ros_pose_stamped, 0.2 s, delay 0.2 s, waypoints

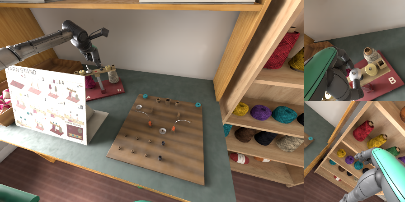R 352 -371 435, 0 1 -100, 100 0 0, 96, tips 15 -12 123, 21 106 124, 4 106 125, -13 107 122, -28 104 102. L 654 426 195, 5 -7 -100, -85 -53 0, 15, tips 17 -25 107, 18 -66 108, 7 -45 64, -10 -42 58, -22 -41 52. Base. Head 12 39. Camera 126 18 508, 70 17 -70, 21 -98 -2
right_pose: {position: {x: 0.3524, y: -0.3709, z: 0.4354}, orientation: {x: -0.708, y: -0.706, z: -0.001, w: 0.002}}
right_gripper: {position: 0.0960}
right_thumb: {thumb_x: 0.0149, thumb_y: -0.0121, thumb_z: 0.1230}
right_index: {index_x: 0.0211, index_y: 0.1057, index_z: 0.1242}
right_middle: {middle_x: 0.0040, middle_y: 0.1064, middle_z: 0.1253}
right_ring: {ring_x: -0.0125, ring_y: 0.1067, ring_z: 0.1216}
right_little: {little_x: -0.0281, little_y: 0.1044, little_z: 0.1022}
left_pose: {position: {x: 0.6538, y: 0.4257, z: 0.1954}, orientation: {x: 0.873, y: -0.487, z: 0.038, w: 0.021}}
left_gripper: {position: 0.0155}
left_thumb: {thumb_x: 0.0173, thumb_y: -0.0250, thumb_z: 0.1066}
left_index: {index_x: 0.0177, index_y: -0.0663, index_z: 0.1080}
left_middle: {middle_x: 0.0067, middle_y: -0.0446, middle_z: 0.0641}
left_ring: {ring_x: -0.0097, ring_y: -0.0418, ring_z: 0.0576}
left_little: {little_x: -0.0218, little_y: -0.0414, little_z: 0.0524}
base: {forward: 0.0000, left: 0.0000, turn_left: 0.000}
head: {pan: 0.214, tilt: 0.675}

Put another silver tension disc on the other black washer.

right_pose: {position: {x: 0.3520, y: -0.3699, z: 0.4346}, orientation: {x: -0.707, y: -0.707, z: 0.000, w: 0.000}}
right_thumb: {thumb_x: 0.0149, thumb_y: -0.0120, thumb_z: 0.1231}
right_index: {index_x: 0.0211, index_y: 0.1056, index_z: 0.1242}
right_ring: {ring_x: -0.0126, ring_y: 0.1067, ring_z: 0.1216}
left_pose: {position: {x: 0.6538, y: 0.4257, z: 0.1834}, orientation: {x: 0.870, y: -0.492, z: 0.036, w: 0.023}}
left_gripper: {position: 0.0003}
left_thumb: {thumb_x: 0.0167, thumb_y: -0.0267, thumb_z: 0.1060}
left_index: {index_x: 0.0184, index_y: -0.0615, index_z: 0.1060}
left_middle: {middle_x: 0.0067, middle_y: -0.0446, middle_z: 0.0640}
left_ring: {ring_x: -0.0098, ring_y: -0.0412, ring_z: 0.0578}
left_little: {little_x: -0.0213, little_y: -0.0406, little_z: 0.0531}
base: {forward: 0.0000, left: -0.0001, turn_left: 0.000}
head: {pan: 0.217, tilt: 0.675}
